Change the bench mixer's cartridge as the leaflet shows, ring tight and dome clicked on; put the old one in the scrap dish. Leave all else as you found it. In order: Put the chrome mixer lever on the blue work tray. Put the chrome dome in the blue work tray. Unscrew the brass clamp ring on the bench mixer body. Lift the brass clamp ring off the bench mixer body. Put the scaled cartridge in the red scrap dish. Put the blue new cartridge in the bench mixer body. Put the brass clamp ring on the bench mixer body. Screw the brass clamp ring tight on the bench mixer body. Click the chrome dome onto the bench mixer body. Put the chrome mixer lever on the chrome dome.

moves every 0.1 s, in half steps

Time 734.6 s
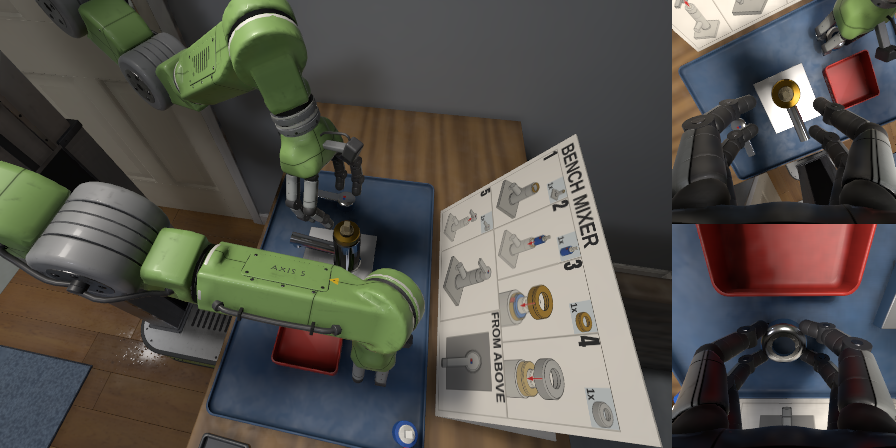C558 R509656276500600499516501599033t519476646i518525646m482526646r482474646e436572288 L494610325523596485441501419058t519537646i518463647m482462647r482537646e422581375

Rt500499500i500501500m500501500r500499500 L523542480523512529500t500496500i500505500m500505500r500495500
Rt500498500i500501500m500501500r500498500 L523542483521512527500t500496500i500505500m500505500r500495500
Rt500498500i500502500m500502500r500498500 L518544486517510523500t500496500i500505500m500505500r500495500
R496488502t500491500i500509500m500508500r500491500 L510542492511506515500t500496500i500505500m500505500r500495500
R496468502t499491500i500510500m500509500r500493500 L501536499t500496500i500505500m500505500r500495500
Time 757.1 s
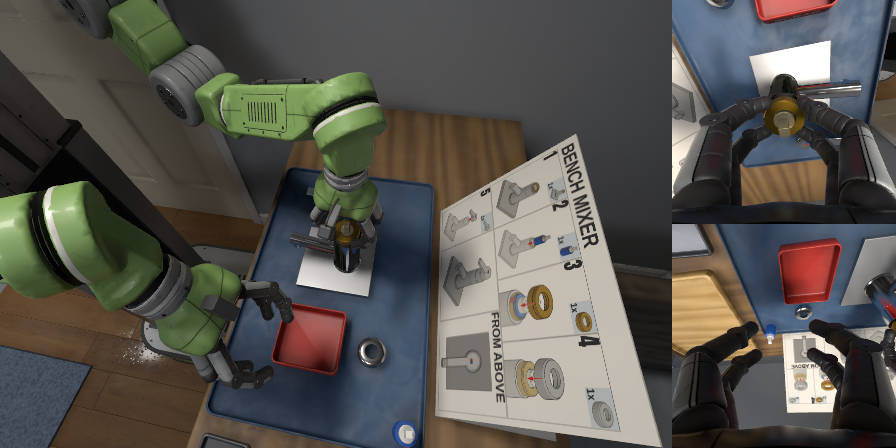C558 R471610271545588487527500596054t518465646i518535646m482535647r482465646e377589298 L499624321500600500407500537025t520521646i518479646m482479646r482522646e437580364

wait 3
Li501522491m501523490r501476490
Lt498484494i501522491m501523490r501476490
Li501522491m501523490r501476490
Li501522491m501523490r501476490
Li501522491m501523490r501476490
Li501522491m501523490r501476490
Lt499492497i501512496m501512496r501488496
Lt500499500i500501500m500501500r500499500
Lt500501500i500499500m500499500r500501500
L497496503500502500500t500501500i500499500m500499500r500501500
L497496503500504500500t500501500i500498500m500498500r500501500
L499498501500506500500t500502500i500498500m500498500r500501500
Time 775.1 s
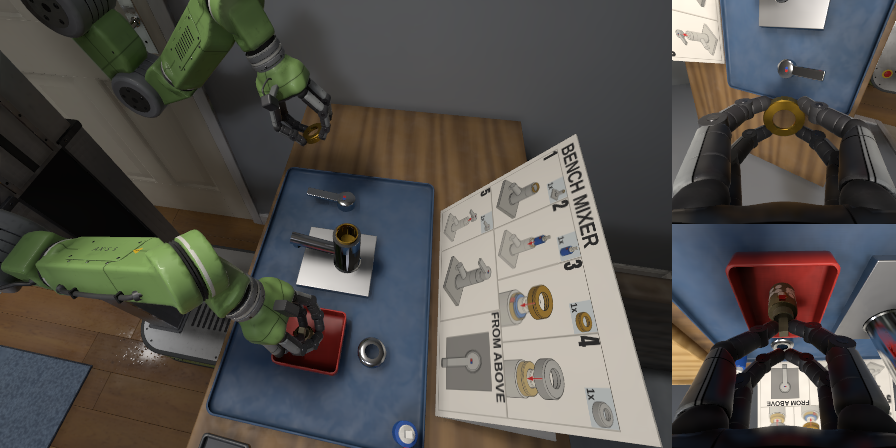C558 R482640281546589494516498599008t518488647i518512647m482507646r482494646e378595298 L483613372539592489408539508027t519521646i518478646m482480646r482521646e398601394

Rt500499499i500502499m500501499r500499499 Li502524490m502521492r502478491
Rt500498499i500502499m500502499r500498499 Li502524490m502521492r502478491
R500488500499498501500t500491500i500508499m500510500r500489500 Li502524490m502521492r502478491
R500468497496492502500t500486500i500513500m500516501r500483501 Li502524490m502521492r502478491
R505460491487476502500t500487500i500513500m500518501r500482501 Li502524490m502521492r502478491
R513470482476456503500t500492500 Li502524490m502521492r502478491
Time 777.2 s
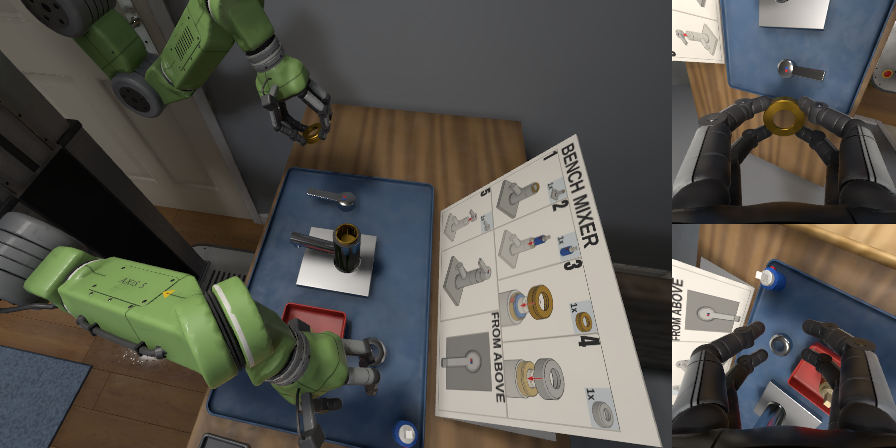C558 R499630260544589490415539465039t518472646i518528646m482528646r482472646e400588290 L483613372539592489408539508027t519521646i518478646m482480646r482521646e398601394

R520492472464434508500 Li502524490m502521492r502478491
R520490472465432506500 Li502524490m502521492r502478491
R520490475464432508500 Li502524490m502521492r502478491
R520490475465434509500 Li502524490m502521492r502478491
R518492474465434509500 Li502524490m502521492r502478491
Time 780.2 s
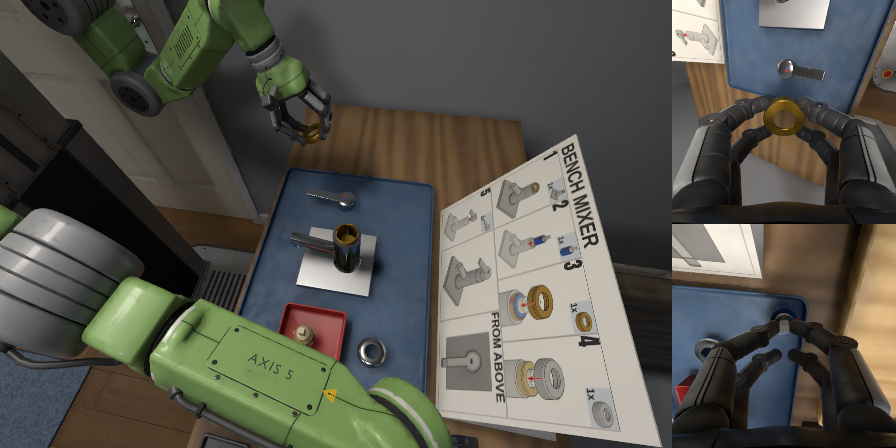C558 R516644245513599499492500400009t518488647i518513647m482511646r482490646e438562273 L483613372539592489408539508027t519521646i518478646m482480646r482521646e397600394

Rr500504501 Li502524490m502521492r502478491
Rm500496500r500504500 Li502524490m502521492r502478491
Rm500496500r500505500 Li502524490m502521492r502478491
Rm500496501 Li502524490m502521492r502478491
Rt500504499i500494498m500495498r500506498 Li502524490m502521492r502478491
Rt500513495i500482492m500483491r500518490 Li502524490m502521492r502478491
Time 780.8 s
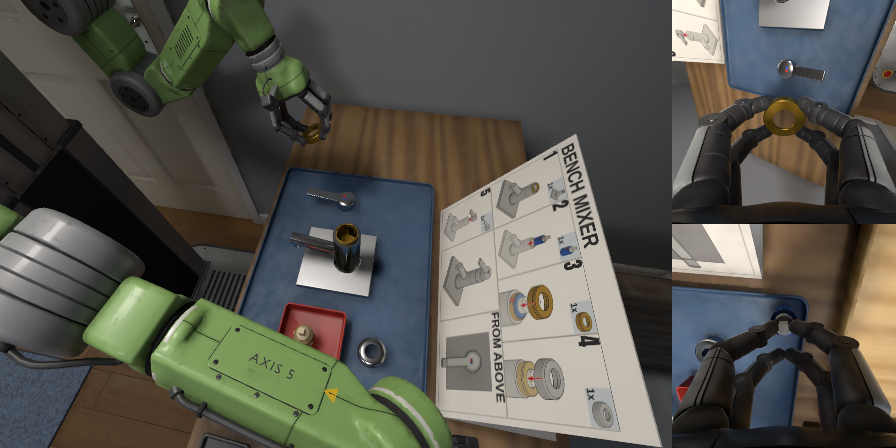C558 R516644245513599499492500400009t518488646i518513646m482507647r482494647e438562273 L483613372539592489408539508027t519521646i518478646m482480646r482521646e397600394

Rt500504500i500496500m500497499r500502499 Li502524490m502521492r502478491
Rt500506497i500491496m500488495r500512494 Li502524490m503521492r502478491
R496492502t500513493i500479490m500477488r500523487 Li502524490m503521492r502478491
R495474509500506500500t501520488i500469481m500468479r500533479 Li502524490m503521492r502478491
R494450522500514500500i500470483r500532479 Li502524490m503521492r503478491
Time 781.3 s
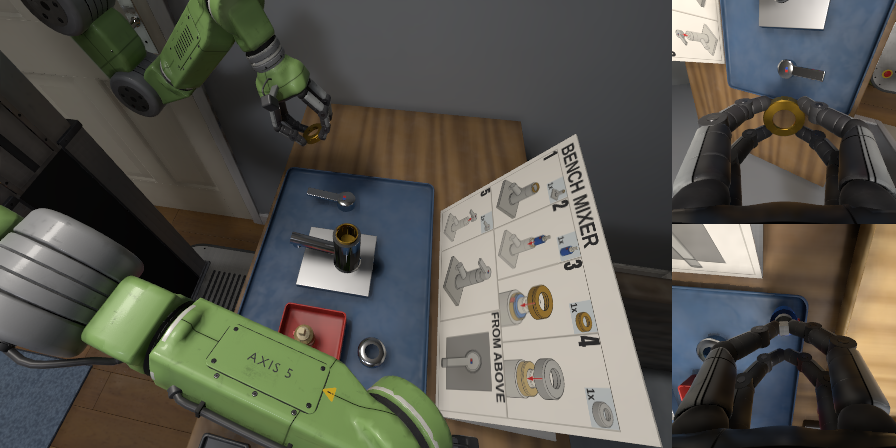C558 R516642245513599499490500400004t518490645i518511646m482505646r482495646e437562274 L483613372539592489408539508027t519521646i518478646m482480646r482521646e397600394

R490430544501530501500m500469480 Li502524490m503521492r503478491
R484420566502546504500t500519490 Li503524490m503521492r503478491
R483412579503558505500 Li503524490m503521492r503478491
R483414584503560505500 Li503524490m503521492r503478491
R484422590503562505500 Li503524490m503521492r503478491
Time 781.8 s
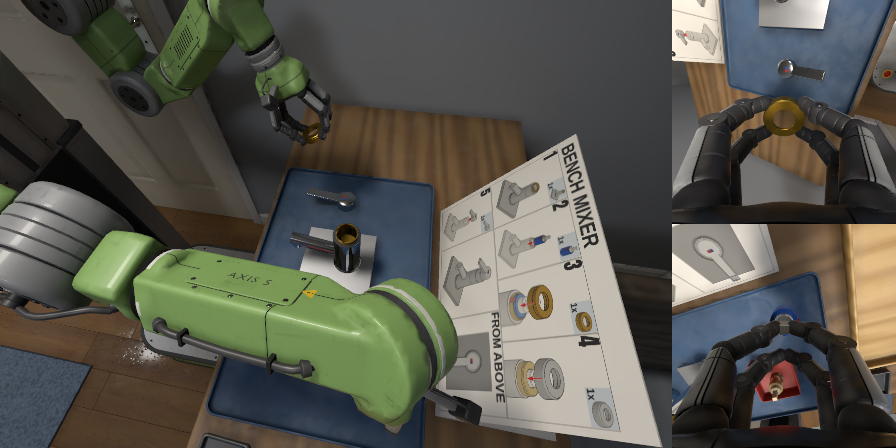C558 R513623261511599496453501412004t519491645i518510646m482505646r482495646e431564283 L482613372539592489408539508027t519521646i518478646m482480646r482521646e397600394

R480432597502564504500 Li503524490m503521492r503478491
R479444605502564504500 Li503524490m503521492r503478491
R477456609502564504500 Li503524490m503521492r503478491
R476470613500564503500 Li503524490m503521492r503478491
R475480617499564504500 Li503524490m503521492r503478491
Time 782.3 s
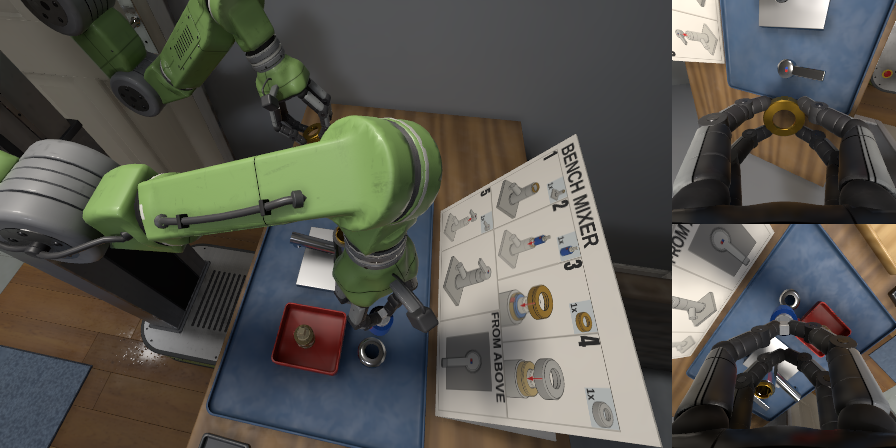C558 R507610287506600492413501451004t519491645i518510646m482505646r482495646e428564296 L483613372539592489408539508027t519521646i518478646m482480646r482521646e397600394

R475488620497562503500 Li503524490m503521492r503478491
R477494619499560501500 Li503524490m503521492r503478491
R475498617497558500500 Li503524490m503521492r503478491
R476500610497556500500 Li503524490m503521492r503478491
R478498593497548500500 Li503524490m503521492r503478491
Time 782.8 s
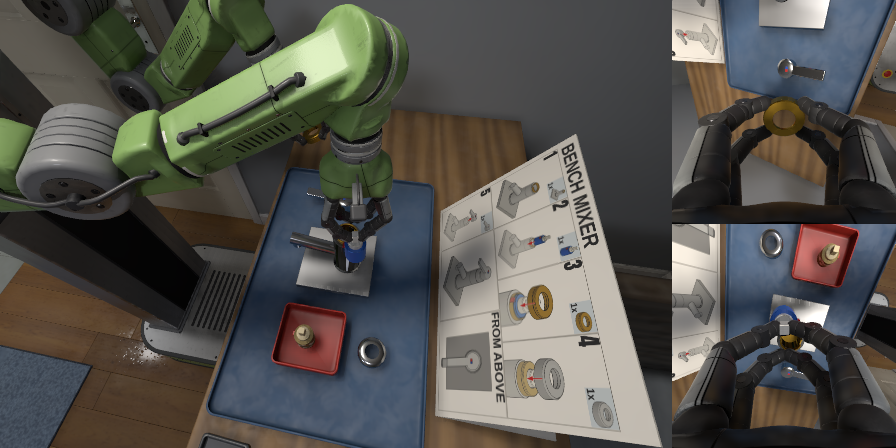C558 R501608316500599488400500501004t519491645i518510646m482505646r482495646e428564309 L483613372539592489408539508027t519521646i518478646m482480646r482521646e397600394

R482498570499536499500 Li503524490m503521492r503478491
R489498539500520500500 Li503524490m503521492r503478491
Li503524490m503521492r503478491
Li503524490m503521492r503478491
Ri501471483 Li503524490m503521492r503478491
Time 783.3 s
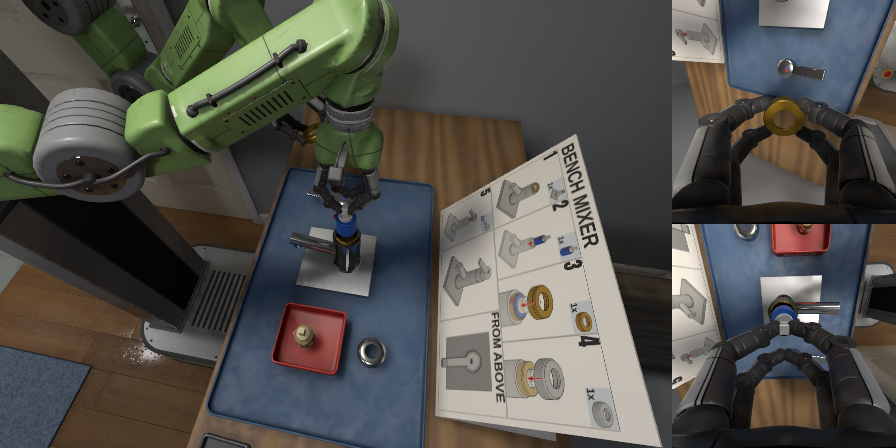C558 R499608326498599487402500518004t519491645i518510646m482505646r482495646e428564314 L483613372539592489408539508027t519521646i518478646m482480646r482521646e397600394

Ri501470483 Li503524490m503521492r503478491
Ri501470483 Li503524490m503521492r503478491
Ri501470483 Li503524490m503521492r503478491
Ri501471483 Li503524490m503521492r503478491
Ri501471483 Li503524490m503521492r503478491
Ri502471483 Li503524490m503521492r503478491
Ri502471483 Li503524490m503521492r503478491
Ri502470483 Li503524490m503521492r503478491
R497504497500498500500i502470483 Li503524490m503521492r503478491
R498514496501496501500i502470483 Li503524490m503521492r503478491
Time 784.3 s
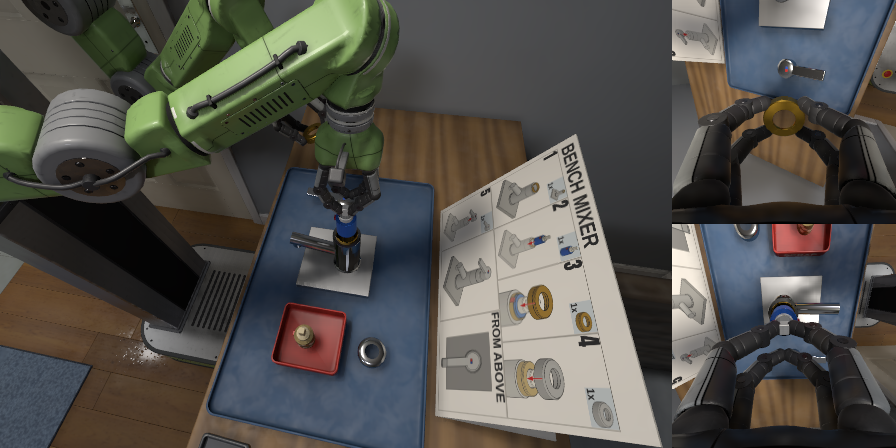C558 R499609326498599488402500518004t519491645i518510646m482505646r482495646e428564314 L483613372539592489408539508027t519521646i518478646m482480646r482521646e397600394

R498524496501496501500i502471483 Li503524490m503521492r503478491
R497530497501498501500t499519490i502471483 Li503524490m503521492r503478491
R497530497i502470483 Li503524490m503521492r503478491
R499526499i502470483 Li503524490m503521492r503478491
R497522500t500519490i502470483 Li503524490m503521492r503478491
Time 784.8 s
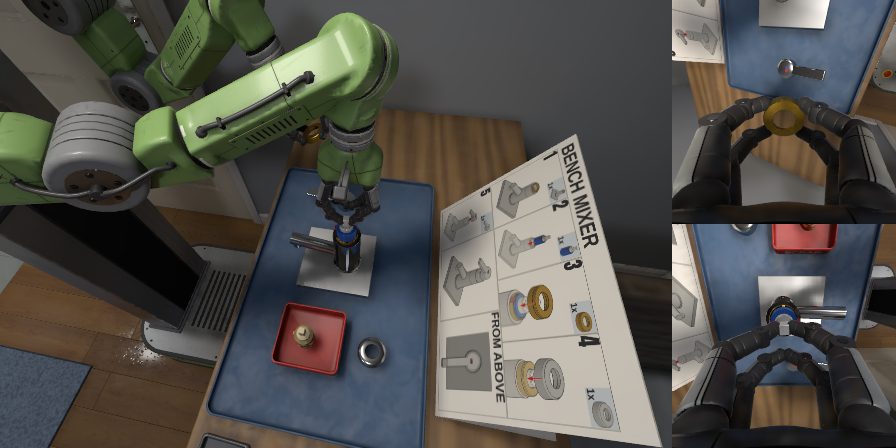C558 R500616325496599488401498516004t518491645i518510646m482505646r482495646e428568313 L483613372539592489408539508027t519521646i518478646m482480646r482521646e397600394

R497518500i502470483 Li503524490m503521492r503478491
R496516499i502471483 Li503524490m503521492r503478491
R499514499i502471483 Li503524490m503521492r503478491
R499510499i502470483 Li503524490m503521492r503478491
R497504500i502470483 Li503524490m503521492r503478491
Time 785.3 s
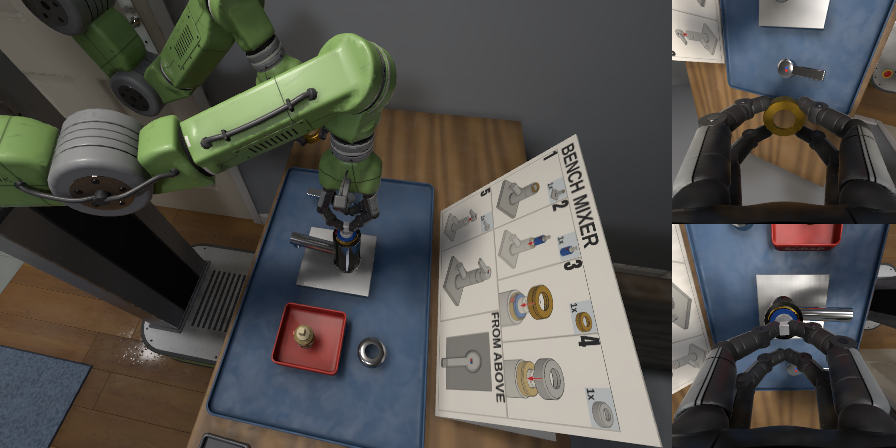C558 R500620325497599488401499516004t518491645i518510646m482505646r482495646e428570313 L483613372539592489408539508027t519521646i518478646m482480646r482521646e397600394

Ri502470483 Li503524490m503521492r503478491
Ri502470483 Li503524490m503521492r503478491
Ri502471483 Li503524490m503520492r503478491
Rt500510496i501484493m500483492r500517492 Li503524490m503520492r503478491
Rt500499500i500499500m500499500r500501500 Li503524490m503521492r503478491
Ri500501500m500501500r500499500 Li503524490m503521492r503478491
Rt500499500i500501500m500501500r500499500 Li503524490m503521492r503478491
Rt500499500i500502500m500501499r500499499 Li503524490m503520492r503478491
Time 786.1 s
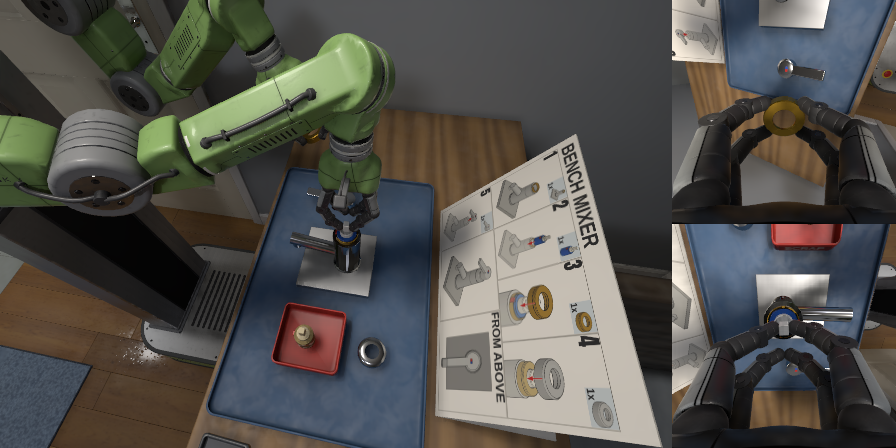C558 R499620325497599488401499516008t518488646i518512646m482507647r482493647e428570313 L483613372539592489408539508027t519521646i518478646m482480646r482521646e397600394

Rt500498499i500502499m500502499r500498499 Li503524490m503520492r503478491
R497488497t500490500i500509500m500512499r500488499 Li503524490m503521492r503478491
R498466496500502500500t501484500i500514500m500517500r500482500 Li503524490m503521492r503478491
R499452477500514494500t501481501i500519501m500521500r500478500 Li503524490m503521492r503478491
R500450449501536487500t500482501i500519501m500521501r500479501 Li503524490m503520492r503478491
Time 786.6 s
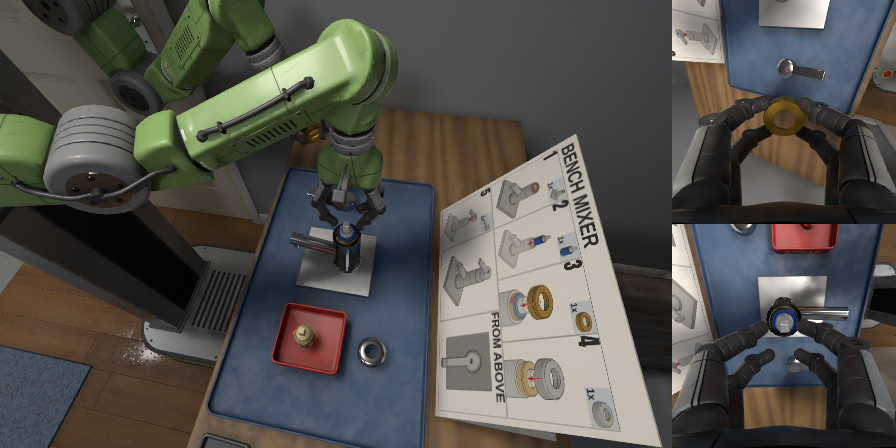C558 R500617325497599488401499517030t518476646i518522646m482519646r482481646e428569312 L483613372539592489408539508027t519521646i518478646m482480646r482521646e397600394

R499456421503554481500t500482500i500520500m500520500r500480500 L501498487501502501500i503524490m503520492r503478491
R501462404504564477500t500489500i500512500 L508498467503504505500i503524490m503520492r503478491
R502478399504568477500t500495500 L517498440506508511500i503524490m503521493r503478491
R503498401506568478500 L524498419509512516500i503524490m503521493r503478491
R502522411510568480500 L529498405510514519500i503524490m503521492r503478491
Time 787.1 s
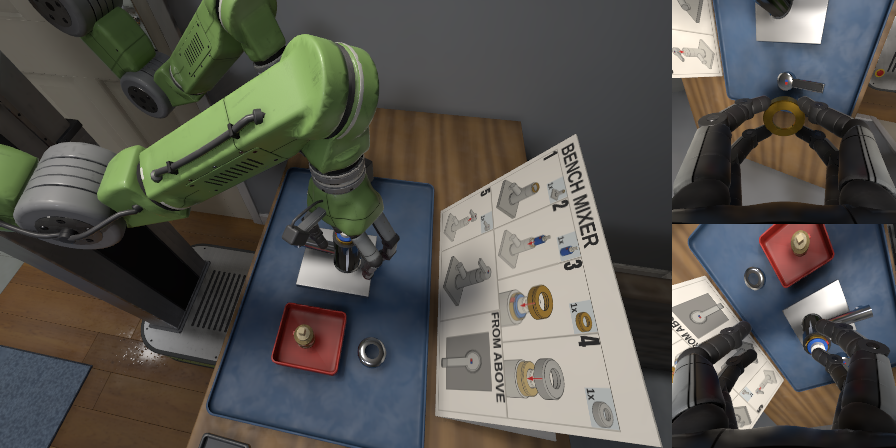C558 R501608301511599490428515568069t518457647i518542647m482541646r482458647e422574302 L486613362531595491406532514027t519521646i518478646m482479646r482521646e407598390

R500548425512568478500 L531498399510516522500i503524490m503521492r503478491
R501566436513566477500 L531498399510516522500i503524490m503521492r503478491
R500578443514566478500 L530496398508516521500i503524490m503521492r503478491
R499582448517566478500 L527496401505516521500i503524490m503521492r503478491
R496586451519564479500 L527496404505516521500i503524490m503521492r503478491
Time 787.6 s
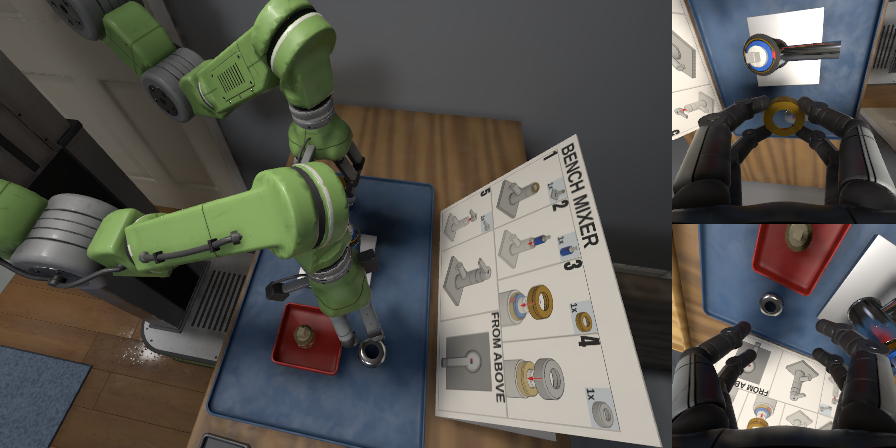C558 R502625284524597493481512598069t518457647i518542647m482542646r482458646e413587295 L494614336511599497405511529027t519521646i518478646m482479646r482521646e428587373

R496580456519558479500 L525498415505514518500i503524490m503521492r503478491
R498566466516546482500 L522498431504510514500i503524490m503521492r503478491
R499542480511530488500 L512498457500506508500i503524490m503521492r503478491
R497518495505514494500 L505496483i503524490m503521492r503478491
L499498501497502500500i503524490m503521492r503478491
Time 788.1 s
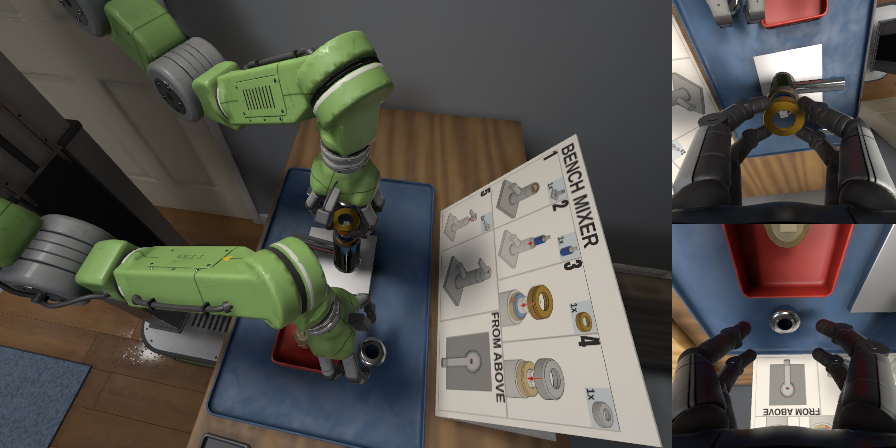C558 R502639276533594495517500599069t518457647i518542647m482542646r482458646e406593293 L498614320499600501407499537027t519521646i518478646m482479646r482521646e439576362

Li503524490m503521492r503478491
Li503524490m503521492r503478491
Li503524490m504521492r503478491
R500500500 Li503524490m504521492r503478491
R501500501 L499496504i503524490m504521492r503478491
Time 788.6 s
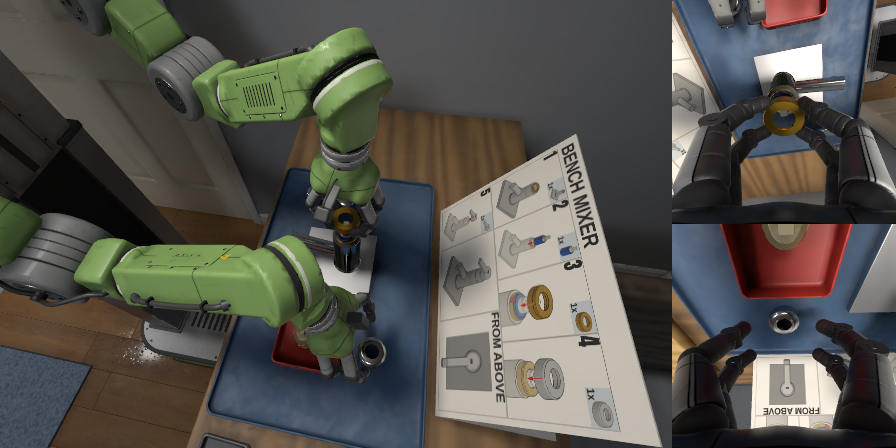C558 R502639277533594494517500599069t518457647i518542647m482542646r482458646e406593293 L498614321499600500407499537027t519521646i518478646m482479646r482521646e439577362

L499496504i503524490m504521492r503478491
Li503524490m504521492r504478491
Li503524490m504521492r504478491
Li503524490m504521492r504478491
L496500502i504524490m504521492r504478491
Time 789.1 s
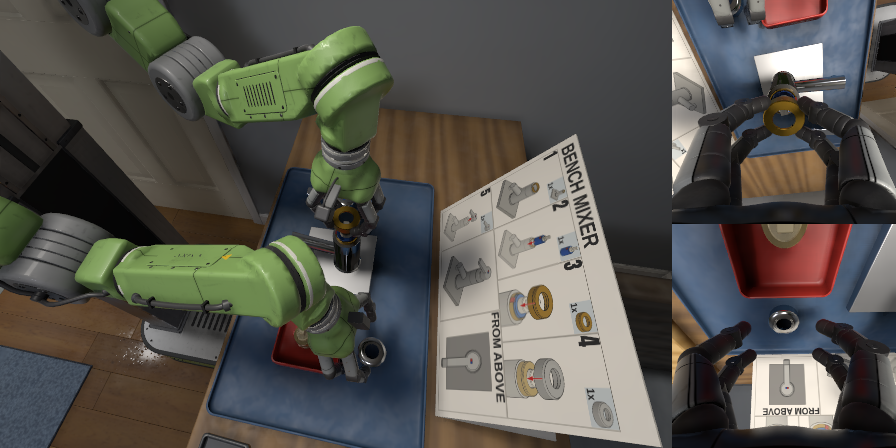C558 R502639277533594494517500599069t518457647i518542647m482542646r482458646e406593293 L499614321499600500407500537027t519521646i518478646m482479646r482521646e439577363

L496512502i504524490m504521492r504478491
L497524503501500499500i504524490m504521492r504478491
L497530503i504524490m504521492r504478491
L499528501i504524490m504521492r504478491
L497524503t498484494i504524490m504521492r504478491
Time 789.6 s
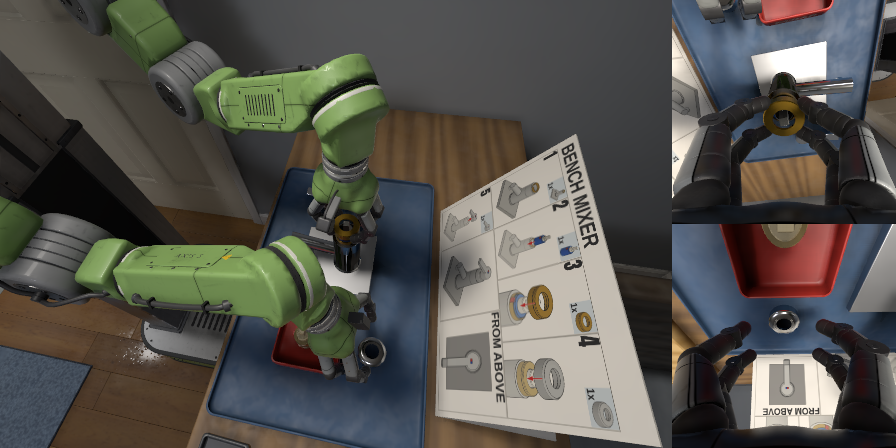C558 R502639277533594494517500599069t518457647i518542647m482542646r482458646e406593293 L499620321500600500407500537027t519521646i518478646m482479646r482521646e438579363

L497518503i504524490m504521492r504478491
L497516503i504524490m504521492r504478491
L499514501499502499500i504524490m504521491r504478491
L497510503499508499500i504524490m504522491r504478491
L497504503500518500500i504524490m504522491r504478491
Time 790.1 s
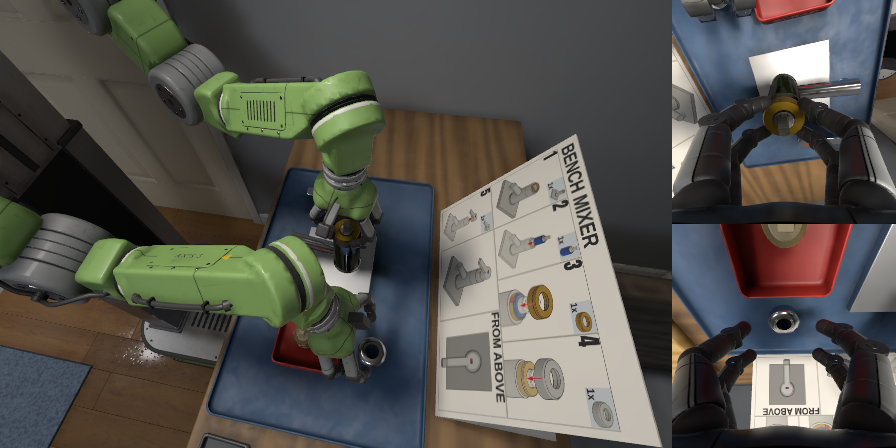C558 R502639277533594494517500599069t518457647i518542647m482542646r482458646e406593293 L499624321500600500409500540027t518521646i518478646m482479646r482521646e437580364

L497498503500536500500i504524490m504522491r504478491
L496496502500556500500i504524490m504522491r504478491
L496498502499582499500i503524490m504522491r504478491
L496498502500600500500i503524490m504522491r504478491
L496496502500610500500i503524490m504522491r503478491
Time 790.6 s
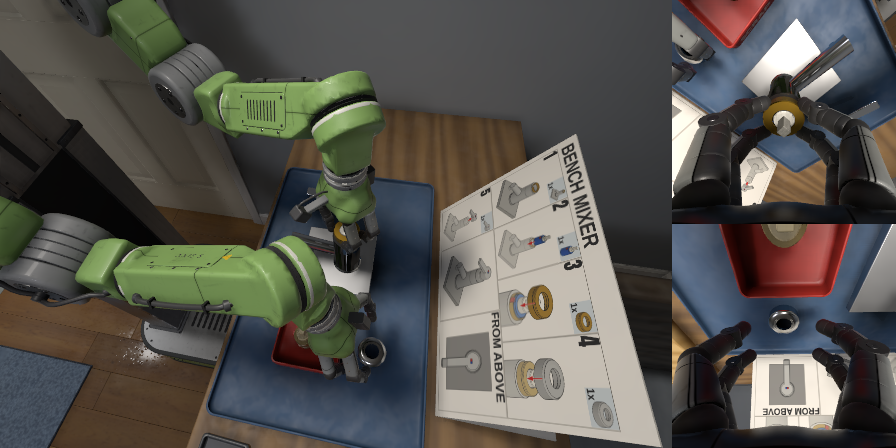C558 R503639277533594494517500599069t518457647i518542647m482542646r482458646e406593293 L499624321500600500452500588027t518521646i518478646m482479646r482521646e437580364

L496498502500612500500i503524490m503522491r503478491
L496498502500612500500i503524490m503522491r503478491
L496496502500612500500i503524490m503522491r503478491
L496498502500612500500i503524490m503522491r503478491
L496498502500612500500i503524490m503522491r503478491
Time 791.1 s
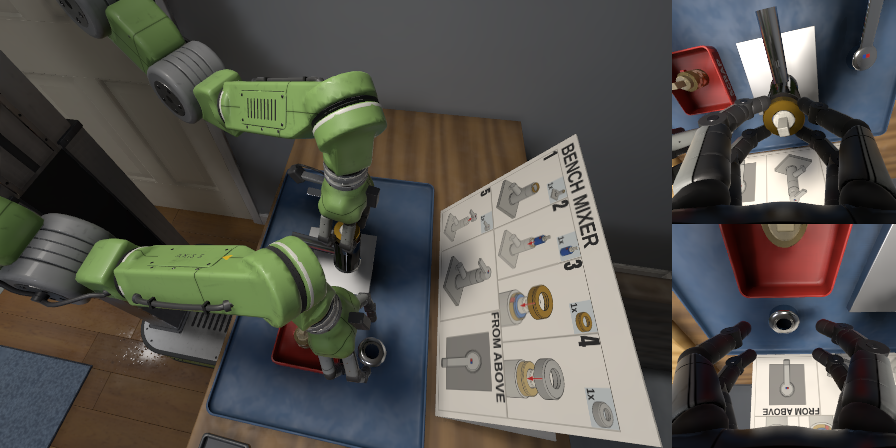C558 R503639277533594494517500599069t518457647i518542647m482542646r482458646e406593293 L499624321500600500547500588027t518521646i518478646m482479646r482521646e437579364

L496498502500612500500i503524490m503522491r503478491
L496498502500612500500i503524490m503522491r503478491
L496498502500612500500i503524490m503522491r503478491
L496498502500612500500i503523490m503522491r503478491
L496498502500612500500i503523490m503522491r503478491
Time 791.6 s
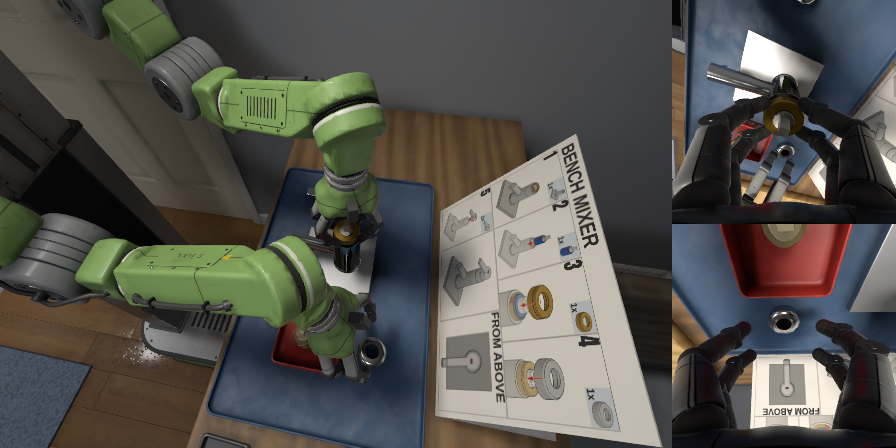C558 R503639277533594494517500599069t518457647i518542647m482542646r482458646e406593293 L499624321500600500600500508027t518521646i518478646m482479646r482521646e437578364

L496498502500612500500i503524491m503522492r503478492
L496496502499612499500i503523491m503522492r503478492
L497496503499612499500i503523491m503522492r503478492
L497498503500612500500i503523490m503522491r503478491
L497498503500612500500i503523491m503522492r503478491
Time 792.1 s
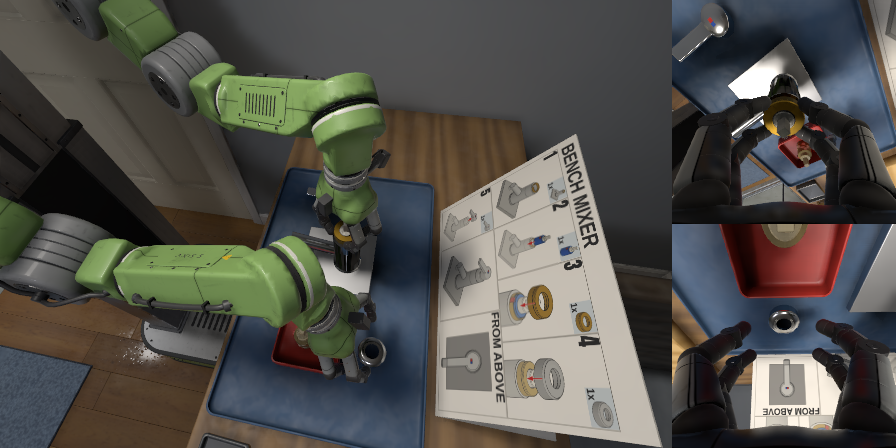C558 R502639277533594494517500599069t518457647i518542647m482542646r482458646e406593293 L499624321500600500562500421027t518521646i518478646m482479646r482521646e436576364

L496498502500612500500i503523491m503522492r503478491
L497498503500612500500i503523490m503522491r503478491
L497498503500612500500i503523490m503522491r503478491
L497498503500612500500i503523490m503522491r503478491e500496500
L496496502499612499500i503523490m503522491r503478491
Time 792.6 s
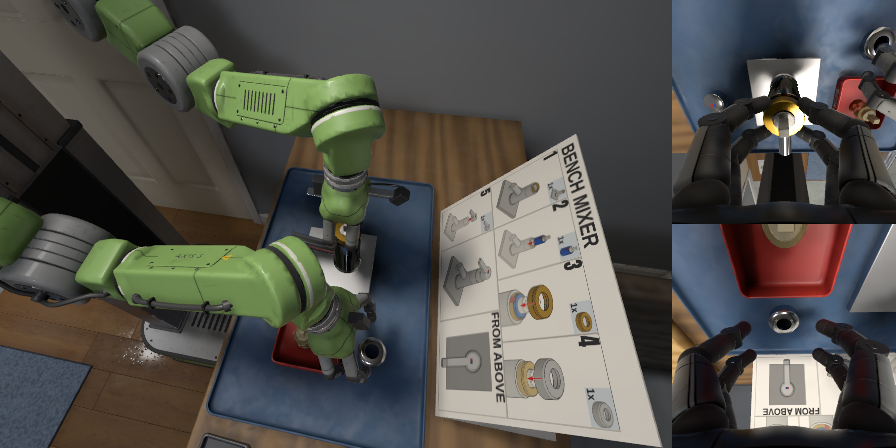C558 R502639277533594494517500599069t518457647i518542647m482542646r482458646e406593293 L499624321500600500468500405027t518521646i518478646m482479646r482521646e436574365

L496496502500604500500i503523491m503522492r503478492
L497496503500568500500i503524491m503522492r503478492
L497496503500528500500i503524490m503522491r503478491
Li503524490m503522491r503478491
Li503524490m503522491r503478491
Lt500487496i502518494m502517494r502483494
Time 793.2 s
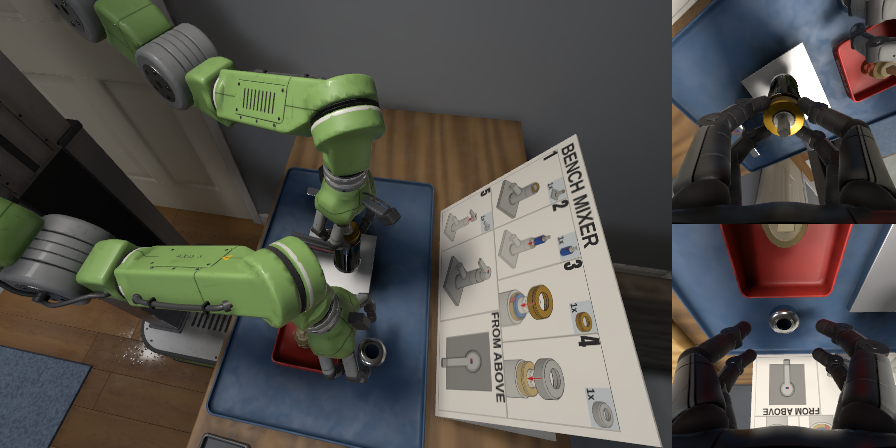C558 R503639277533594494517500599069t518457647i518542647m482542646r482458646e406593293 L499624321500600500433500426027t518521646i518478646m482479646r482521646e436573365

Lt500496499i501506499m501506499r501494499
Lt500501500i500499500m500499500r500501500
Lt499501500i500499500m500499500r500501500
Lt499502499i500499499m500498499r500501499
L499500501500496500500t500502500i500499500m500498500r500502500
L499500501500488500500t500505500i500496500m500494500r500505500
L497498503500468500500t500506500i500494500m500493500r500506500
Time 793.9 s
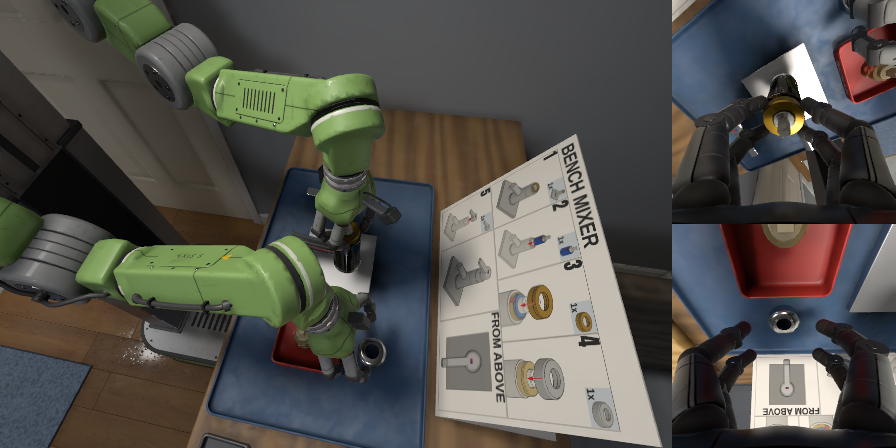C558 R502639277533594494517500599069t518457647i518542647m482542646r482458646e406593293 L499624321500600500436500423035t518526646i518474646m482475647r482525646e436573365

L497498503500444500500t500504500m500495500
L499498501500416500500i500498500m500498500
L497498500500398500500
L497498500500390500500
L497498503501388499500
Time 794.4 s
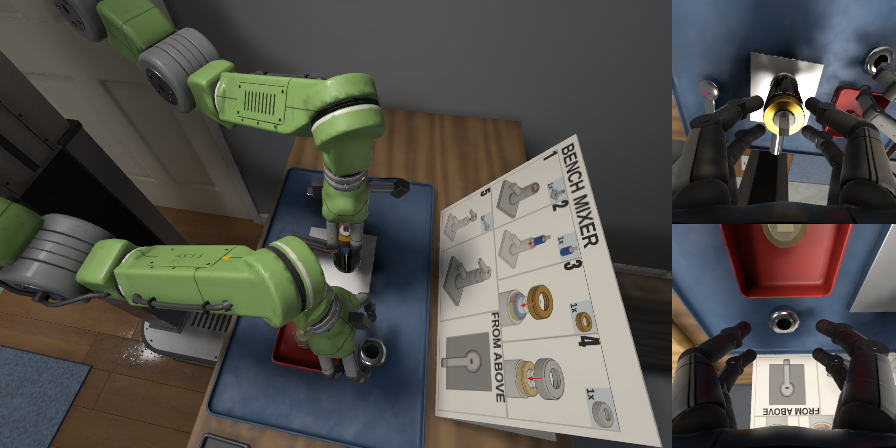C558 R502639277533594494517500599069t518457647i518542647m482542646r482458646e406593293 L498624321499600500504500400043t518530646i518470646m482470647r482530646e436575364

L499498501501388499500
L499498501500388500500
L499498501500388500500
L497498503500388500500
L496498502500388500500
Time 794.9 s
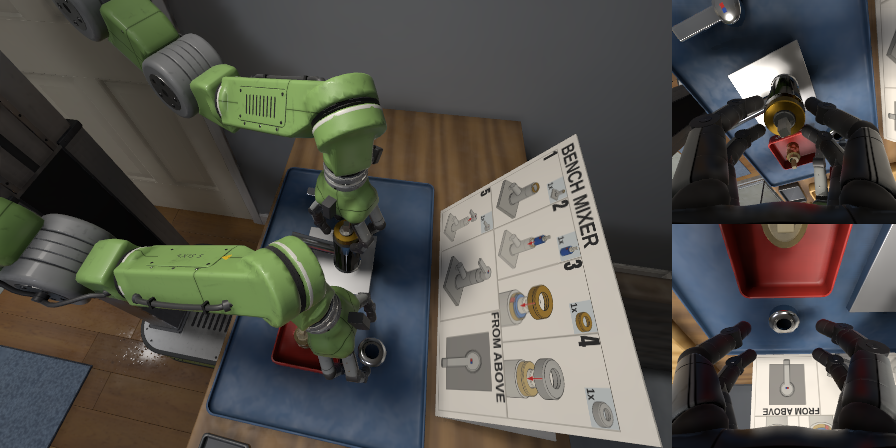C558 R502639277533594494517500599069t518457647i518542647m482542646r482458646e406593293 L499624321499600500586501449043t518530646i518470646m482470647r482530646e437577364

L497500503500388500500
L499498501500388500500
L499498501500388500500
L499498501500388500500
L497500503500388500500
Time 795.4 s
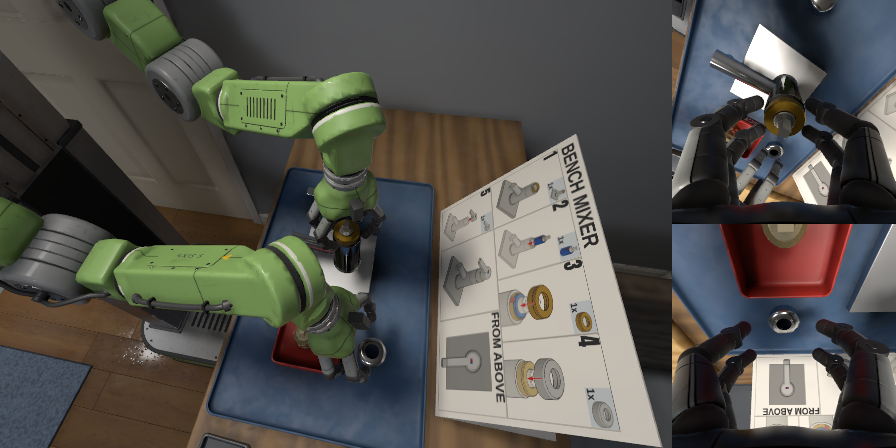C558 R502639277533594494517500599069t518457647i518542647m482542646r482458646e406593293 L498624321499600500590501545043t518530646i518470646m482470647r482530646e437578364

L499498501500388500500
L499498501500388500500
L497498500500388500500
L496498502500388500500
L497498503500388500500
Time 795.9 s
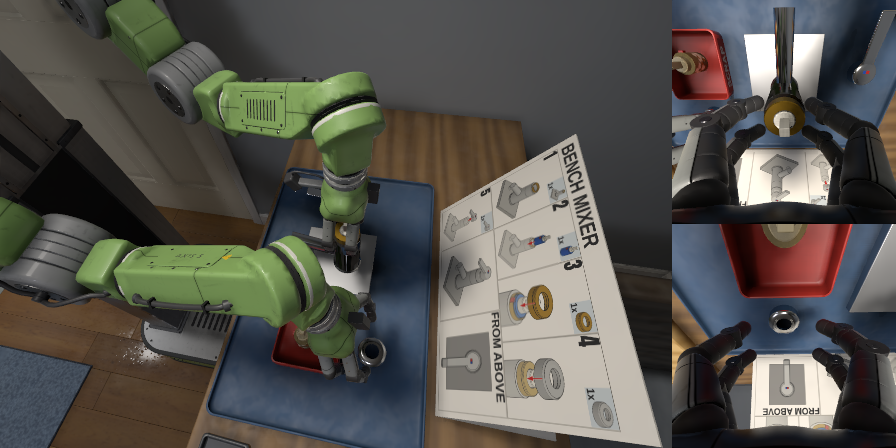C558 R502639277533594494517500599069t518457647i518542647m482542646r482458646e406593293 L498624321500600500512500599043t518530646i518470646m482470647r482530646e437580364

L497498503500388500500
L499498501500388500500
L499498501500388500500
L499498501500388500500
L497498503500394500500
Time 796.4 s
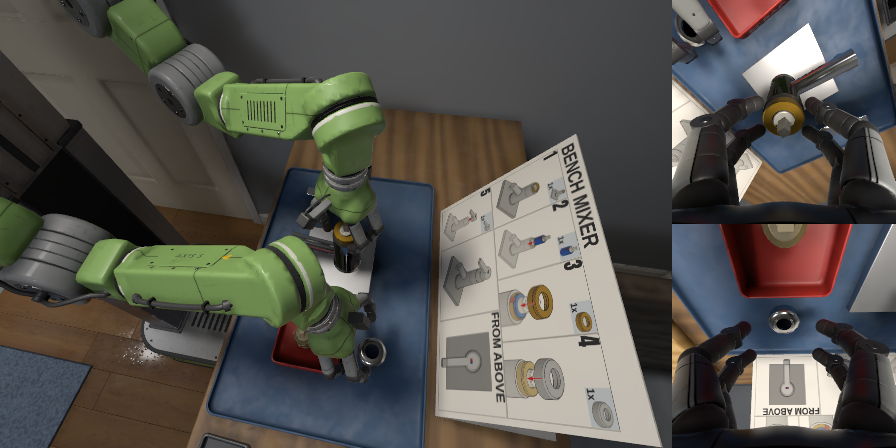C558 R502639277533594494517500599069t518457647i518542647m482542646r482458646e406593293 L499624321500600500423500564043t518530646i518470646m482470647r482530646e437580364

L497498503500432500500
L499498501499472499500
hold
hold
Lt500498500i500502500m500503500r500498500
L497498503500502500500t500496500i500504500m500505500r500496500
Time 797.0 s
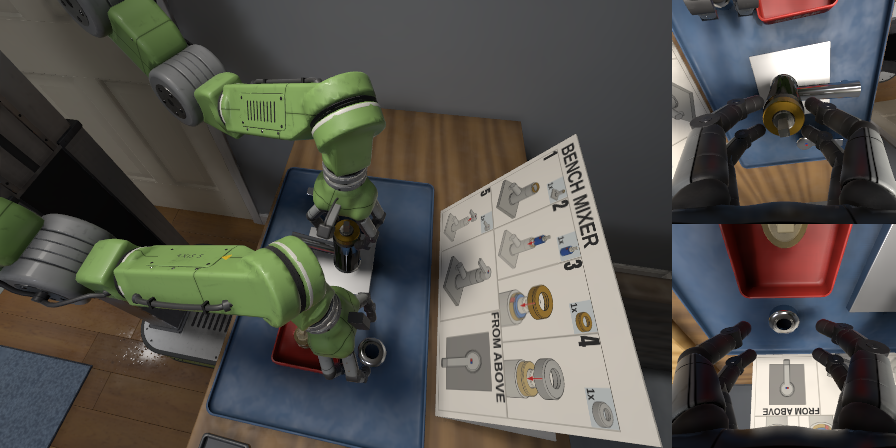C558 R502639277533594494517500599069t518457647i518542647m482542646r482458646e406593293 L499624321500600500407500537042t518529646i518471646m482471647r482530646e437581364

Lt500496500i500504500
Lt500496500i500504500m500505500r500496500
Lt500496500i500504500m500505500r500496500
Lt500496500i500504500m500505500r500496500
L496498502500506500500t500499500i500499500m500499500r500496500
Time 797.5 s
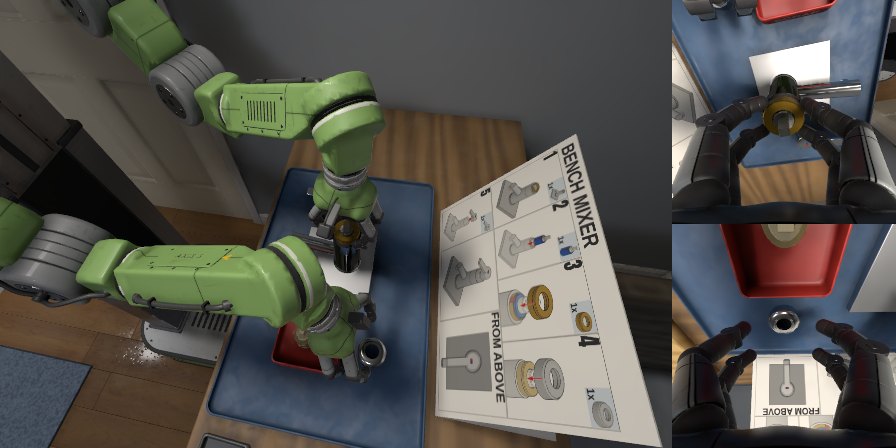C558 R502639277533594494517500599069t518457647i518542647m482542646r482458646e406593293 L499624321500600500407500538032t518524646i518475647m482476647r482524646e437581364

L496498502500518500500i500501500m500501499r500500501
L499498501500536500500t500494498i500510497m500511496r500492497
L499498501500556500500t500489496i500519494m500520493r500485494
L497498500500580500500t500490497i500516495m500517495r500486495
L496496502500600500500t500489497i500516495m500517495r500485496
